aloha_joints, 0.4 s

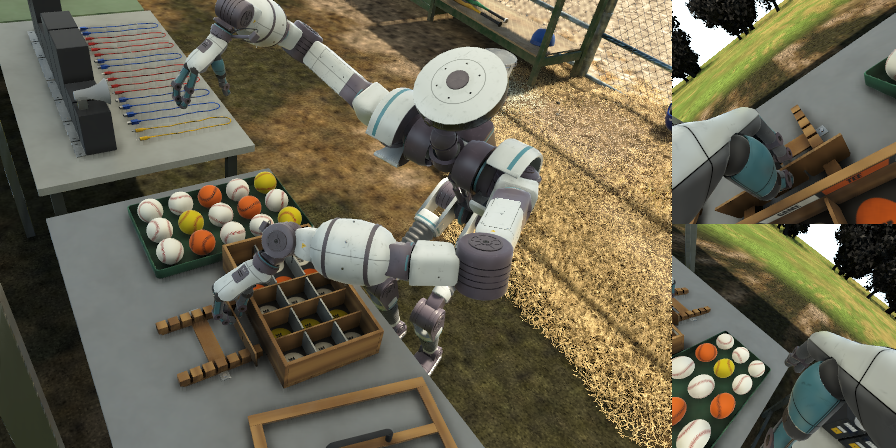R joints 95 104 -25 112 -84 83 -157, 533 -594 342, 1 0 -100, 99 -15 1, 119, tips 21 -14 152, 30 130 154, 6 130 155. L joints 139 19 -105 90 69 -58 61, 854 -110 62, 1 1 -100, -95 33 0, 0, tips 22 -48 153, 34 -66 155, 9 -67 154. Torso joints 260. Base. Camera 1471 595 1170, -62 -44 -65, -65 75 11
[2.431, 0.339, -1.824, 1.577, 1.197, -1.019, 1.073, 0.00, 0.022, -0.048, 0.153, 0.034, -0.066, 0.155, 0.009, -0.067, 0.154, 1.662, 1.813, -0.440, 1.947, -1.469, 1.456, -2.740, 1.00, 0.021, -0.014, 0.152, 0.030, 0.130, 0.154, 0.006, 0.130, 0.155, 0.260, 0.000, 0.000, 0.000]

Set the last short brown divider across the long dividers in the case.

[2.488, 0.342, -1.787, 1.567, 1.272, -1.063, 1.023, 0.00, 0.023, -0.063, 0.148, 0.032, -0.058, 0.151, 0.009, -0.063, 0.151, 1.661, 1.814, -0.436, 1.946, -1.467, 1.458, -2.741, 1.00, 0.021, -0.014, 0.152, 0.030, 0.130, 0.154, 0.006, 0.130, 0.155, 0.259, 0.000, 0.000, 0.000]
